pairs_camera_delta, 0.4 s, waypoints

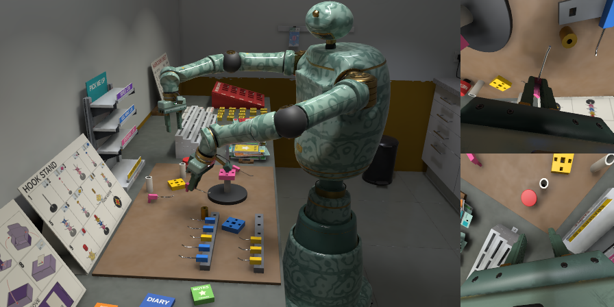R -235 -107 1726, 4 94 34, -72 26 -64, 45. L -130 112 1427, -36 79 50, -46 32 -83, 13. Base. Camera 1549, 0 -92 -38

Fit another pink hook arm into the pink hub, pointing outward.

R: position x=+1 y=-1 z=+0 rotation rx=-0.3 ry=+0.0 rz=+0.1 | L: position x=+40 y=-41 z=+21 rotation rx=-4.1 ry=+40.7 rz=+12.3 grip=-13 | base forward=+0 left=+0 turn_left=+0.0
